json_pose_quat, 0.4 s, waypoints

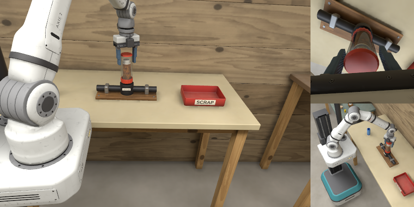R 307 487 182, -1 0 -100, 90 43 -1, 67. Base. Camera 302 -510 552, 13 85 -52, 99 -12 5
{"arm": {"position": [0.307, 0.487, 0.182], "rotation": [0.002, -0.536, -0.844, 0.004], "gripper": 0.067}, "base": [0.000, 0.000, 0.000]}

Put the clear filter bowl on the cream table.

{"arm": {"rotation": [0.004, -0.734, -0.680, 0.003], "gripper": 0.028}}
